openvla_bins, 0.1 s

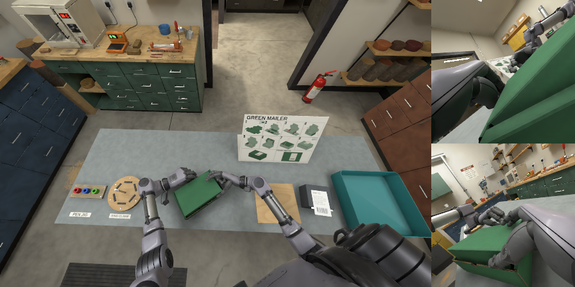R -12 219 725, -80 59 15, -53 -79 29, 83, tips 15 -2 125, 25 92 126, 5 101 125, -12 42 58, -27 39 53. L -115 185 789, 69 6 72, -57 66 49, 0, tips 14 -42 124, 21 -52 125, 5 -49 125, -12 -41 61, -27 -39 55. Base. Camera 838, 0 -46 -89

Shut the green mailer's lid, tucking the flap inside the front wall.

129 128 126 130 127 129 181 128 125 128 128 130 128 128 129 128 128 128 128 128 128 129 128 128 128 128 128 128 0 128 128 128 128 128 128 128 128 128 128 128 128 128 128 128 128 128 128
